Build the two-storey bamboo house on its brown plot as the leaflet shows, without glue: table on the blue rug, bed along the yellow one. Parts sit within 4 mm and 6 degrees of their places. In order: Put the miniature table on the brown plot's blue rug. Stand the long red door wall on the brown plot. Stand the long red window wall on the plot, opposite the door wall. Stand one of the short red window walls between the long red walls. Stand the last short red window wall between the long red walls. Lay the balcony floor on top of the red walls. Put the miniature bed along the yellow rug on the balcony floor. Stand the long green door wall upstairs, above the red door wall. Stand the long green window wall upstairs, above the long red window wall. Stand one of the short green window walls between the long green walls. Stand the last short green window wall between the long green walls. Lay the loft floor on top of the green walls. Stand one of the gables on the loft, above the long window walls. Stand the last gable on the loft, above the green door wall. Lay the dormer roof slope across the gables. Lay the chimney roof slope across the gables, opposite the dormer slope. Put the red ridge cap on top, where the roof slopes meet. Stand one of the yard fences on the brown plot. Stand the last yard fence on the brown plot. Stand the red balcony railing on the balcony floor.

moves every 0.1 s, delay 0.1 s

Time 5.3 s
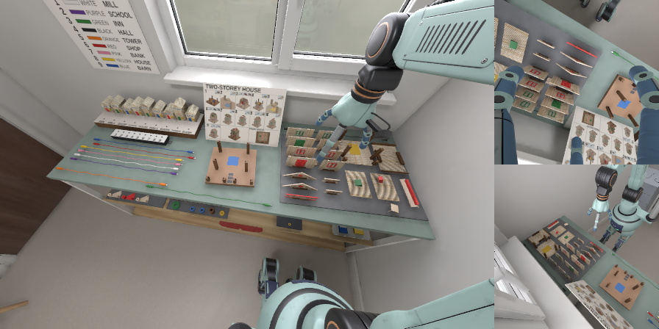C557 R566593331501600500402500521142t500418647i571541647m429541647e556509247

B509499507
B508500507
B507500506
B507499506
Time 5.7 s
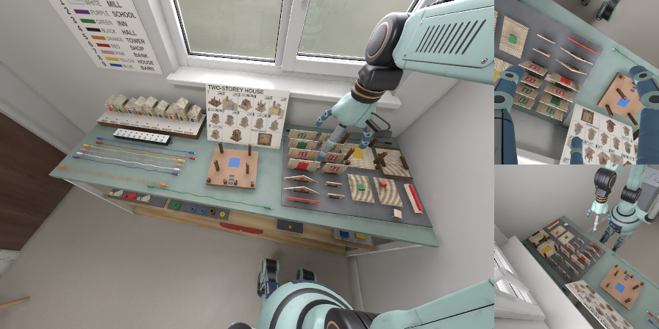C557 R566593331501600500402500521142t500418647i571541647m429541647e556509248

B506499505
B505500504
B504500503
B503500503
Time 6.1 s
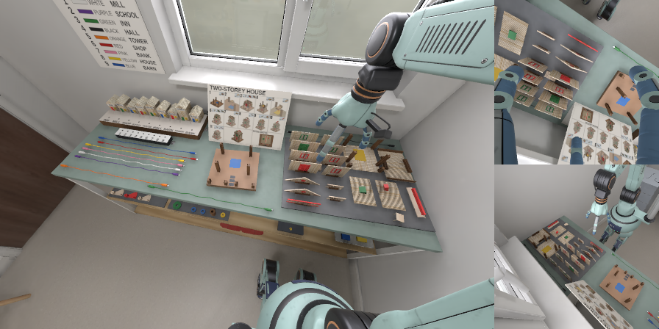C557 R566593331501600500402500521142t500418647i571541647m429541647e556509248

B502499502
B502499501
hold
hold
